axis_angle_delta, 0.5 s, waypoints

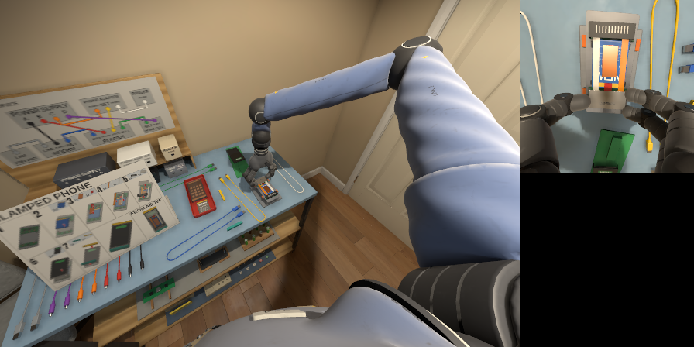R 697 -174 56, -1 1 -100, -27 96 1, 49, tips 0 -37 161, 15 35 162, -15 35 162. Base. Head -15 45. Camera 136 -26 695, 68 -17 -71, -25 -97 0

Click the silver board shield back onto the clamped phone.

position: 0.0 0.0 0.0; gripper: 5.4; thumb: 0.0 -0.2 0.2; index: 0.0 0.3 0.4; middle: 0.0 0.3 0.4
base: 0.0 0.0 0.0
